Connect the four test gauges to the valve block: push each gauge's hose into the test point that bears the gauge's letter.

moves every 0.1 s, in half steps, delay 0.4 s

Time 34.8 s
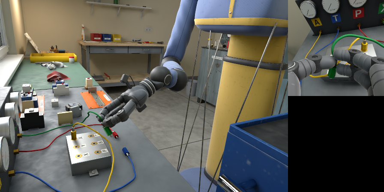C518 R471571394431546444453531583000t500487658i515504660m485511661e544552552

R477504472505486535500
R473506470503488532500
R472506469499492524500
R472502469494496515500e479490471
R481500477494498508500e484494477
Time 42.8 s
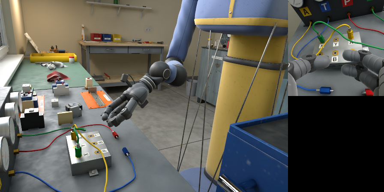C518 R474575404435557449459530586021t500478659i515521660m485521660e549553556

R504500523494522471500e547506472
R504502520492526475500
R504502517492528475500
R504504517495528475500
R503502516496528477500
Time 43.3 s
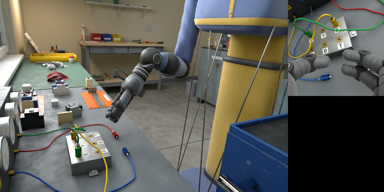C518 R475576413452576457486542590021t500478659i515521660m485521660e559554553

R500504516496528477500
R500504516499530477500
R501504514501528476500
R500506516502528475500
R503506513505530475500
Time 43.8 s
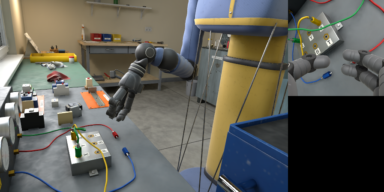C518 R476577418459583462516547587021t500478659i515521660m485521660e567555544

R500506513506530476500
R497508513505528478500e425484500
R500508510505530478500e439484496
R500508510505532478500e440484493
R501508507505532481500e447484489
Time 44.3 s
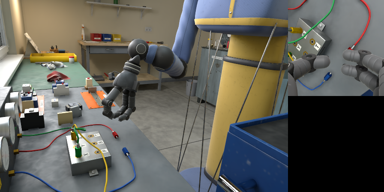C518 R476579422470591472549540577021t500478659i515521660m485521660e552553542

R502510506506532482500
R501510504506528485500
R500512503504524486500
R503508500504518489500
R501506502505512493500
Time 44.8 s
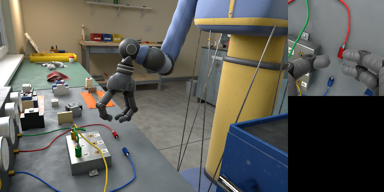C518 R476583425483597483578524557021t500478659i515521660m485521660e534549542

hold
hold
R504498499
hold
hold
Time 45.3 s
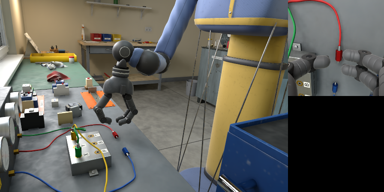C518 R476586426489599489589514543021t500478659i515521660m485521660e526546540

hold
R500508503502500496500t500496500i500504500m500504500
R499518508502500493500
R497530513505500491500t500497500i500503500m500503500
R495536512507500486500
R496536508507500486500
R500532503507500489500
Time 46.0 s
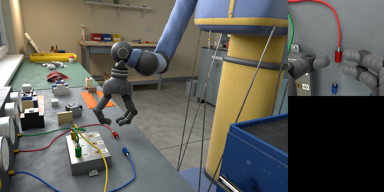C518 R476587426491599490589513543022t500477659i515521660m485522660e527546539

R501522502
R503510500
R503502500
hold
hold
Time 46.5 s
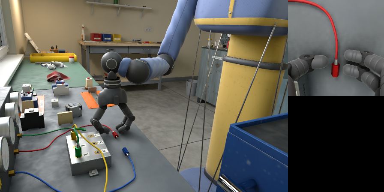C518 R475597429503600495590500543028t500474659i515524660m485524660e532547534

Rt500507500i500496501m500495500
hold
Ri500496501m500495500
Rt500503500i500495500m500495500
Rt500502500i500495500m500495500
Rt500502500i500495500m500495500
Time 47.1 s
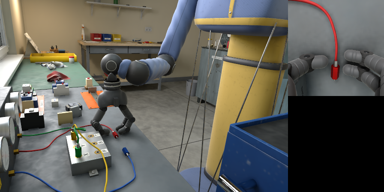C518 R475598429503600495590500543026t500475659i515524660m485524660e533547533

Rt500503500i500496501m500495500
Rt500504500i500496501m500495500
Rt500504500i500496501m500495500
Rt500499500i500495501m500500499
Ri500495500m500501499
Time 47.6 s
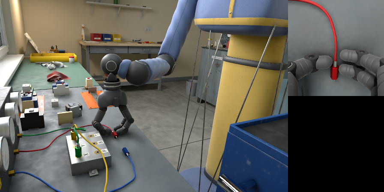C518 R475598429503600495590500543011t500482659i515516659m485516660e533547533

Ri500495500
Ri500495500
Ri500495500
Ri500495500
Rt500505498i500498499m500497499
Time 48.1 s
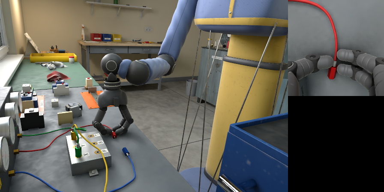C518 R475598429503600495590500543006t500484659i515511660m485513660e533547533

hold
hold
R501500502
hold
hold
